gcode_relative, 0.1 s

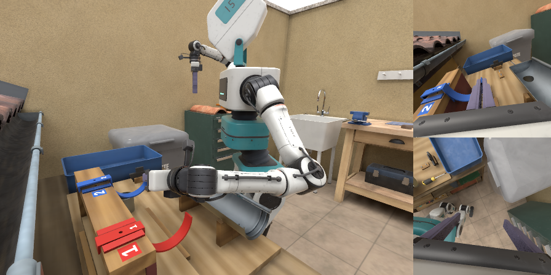R 261 -355 422, 0 0 -100, 0 -100 0, 128. L 427 345 170, 59 -75 -30, -81 -55 -22, 4. Base. Camera 302 930 438, -9 -97 -24, -100 9 1

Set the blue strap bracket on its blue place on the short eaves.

T2 G91 G1 X-0.2 Y0.2 Z-4.4 A0.0 B0.0 C0.0 S0.3
